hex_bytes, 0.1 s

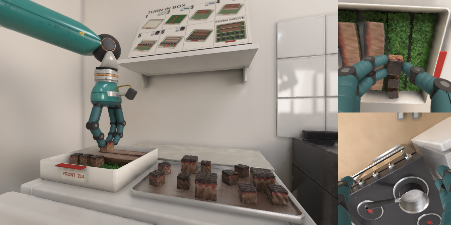R 351 -161 -35, 0 100 0, -69 0 72, 126, tips 0 -75 146, 12 74 147, -12 74 147. L -161 71 430, 0 100 0, -33 0 -94, 20, tips 0 19 145, 12 -18 146, -12 -18 146. Base. Head 46 0. Camera 1007, 0 0 100, 100 0 0

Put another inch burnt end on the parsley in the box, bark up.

8008008008008008000008008008008008008008008008007FF801840800800800DC8800800800800800800800800800800800800800800
